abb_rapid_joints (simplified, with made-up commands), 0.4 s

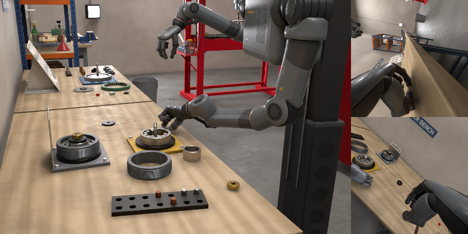R joints -35 48 45 134 79 -79 -15, 356 -467 267, 0 -1 -100, 95 33 0, 17, tips 17 30 124, 25 63 125, 6 63 125, -13 40 67. L joints 2 -1 -63 74 -55 -23 15, 418 -209 6, 71 -4 -70, -17 96 -22, 3, tips 17 -31 107, 25 -57 109, 6 -44 69, -13 -41 62. Torso joints 786. Camera 574 1158 492, -15 -94 -30, -99 15 0
T_ROB_R: MoveAbsJ [-34.6,48.3,45.4,133.8,79.1,-79.3,-15.0], v10, fine, tool0;
T_ROB_R: g_MoveTo 16.6;
T_ROB_R: Set_thumb [16.8,29.9,123.6];
T_ROB_R: Set_index [25.0,63.5,124.8];
T_ROB_R: Set_middle [5.6,62.6,125.0];
T_ROB_R: Set_ring [-13.1,40.4,66.8];
T_ROB_L: MoveAbsJ [2.4,-1.2,-63.3,74.1,-54.8,-23.1,15.2], v10, fine, tool0;
T_ROB_L: g_MoveTo 2.6;
T_ROB_L: Set_thumb [16.9,-31.4,107.0];
T_ROB_L: Set_index [24.9,-57.2,108.7];
T_ROB_L: Set_middle [5.6,-43.8,69.2];
T_ROB_L: Set_ring [-13.3,-40.9,61.6];
Set_torso [786.3];

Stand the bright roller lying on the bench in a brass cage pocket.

T_ROB_R: Set_thumb [17.5,30.2,123.6];
T_ROB_R: Set_index [24.7,63.1,124.8];
T_ROB_R: Set_ring [-13.3,40.4,66.9];
T_ROB_L: MoveAbsJ [4.0,0.2,-65.5,78.7,-46.5,-27.7,9.9], v50, fine, tool0;
T_ROB_L: g_MoveTo 0.0;
T_ROB_L: Set_thumb [17.3,-33.4,106.7];
T_ROB_L: Set_index [24.9,-55.6,107.7];
T_ROB_L: Set_middle [5.6,-43.8,69.4];
T_ROB_L: Set_ring [-13.2,-40.8,61.5];
